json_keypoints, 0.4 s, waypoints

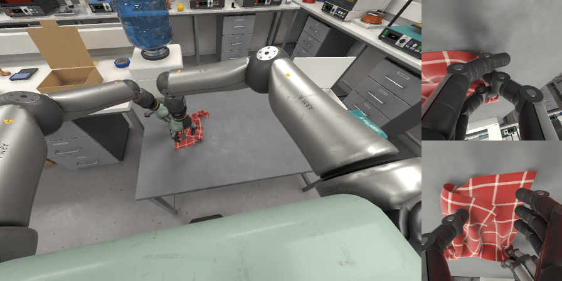R 575 41 857, 10 -1 -99, -14 99 -3, 59, tips 0 -39 145, 23 37 147, 0 37 147, -23 37 147. L 743 105 825, 27 -41 -87, 96 5 28, 0, tips 0 -3 141, 23 12 140, 0 -15 148, -23 7 141. Base. Head -10 55. Camera 128 -11 1426, 56 -10 -82, -17 -98 0
{"right": {"points": [562.1, 43.1, 976.2, 580.2, 2.3, 858.0, 569.1, 80.5, 855.7], "thumb": [0.0, -39.2, 145.3], "index": [23.0, 37.4, 147.0], "middle": [0.0, 37.4, 146.8], "ring": [-23.0, 37.1, 146.9]}, "left": {"points": [710.0, 153.5, 930.1, 752.2, 105.0, 828.3, 733.0, 104.1, 822.7], "thumb": [0.0, -2.6, 141.5], "index": [23.0, 11.7, 140.3], "middle": [0.0, -14.7, 148.4], "ring": [-23.0, 7.4, 140.8]}, "base": [0.0, 0.0, 0.000], "head": [-0.174, 0.961]}

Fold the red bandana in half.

{"right": {"points": [546.4, 65.7, 966.4, 557.7, 24.2, 847.5, 557.8, 103.9, 846.4], "thumb": [0.0, -39.4, 145.3], "index": [23.0, 37.6, 147.2], "middle": [0.0, 37.7, 146.9], "ring": [-23.0, 37.5, 147.0]}, "left": {"points": [710.8, 155.3, 929.7, 752.6, 105.0, 828.5, 733.4, 103.9, 823.1], "thumb": [0.0, -18.9, 130.3], "index": [23.0, 12.2, 140.2], "middle": [0.0, 5.7, 140.6], "ring": [-23.0, 8.7, 140.4]}, "base": [0.0, -0.7, 0.000]}
